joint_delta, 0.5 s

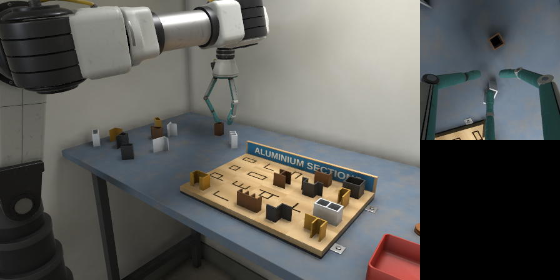R joints 100 11 -102 54 -79 85 -90, 671 14 877, -1 0 -100, 67 -75 -1, 38, tips 0 -25 199, 22 13 199, -22 13 199. Torso joints 286. Base. Camera -139 -729 1217, 66 67 -35, 71 -71 -2

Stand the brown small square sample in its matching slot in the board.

R478369506294506511416499t500499500i500500500m500500500
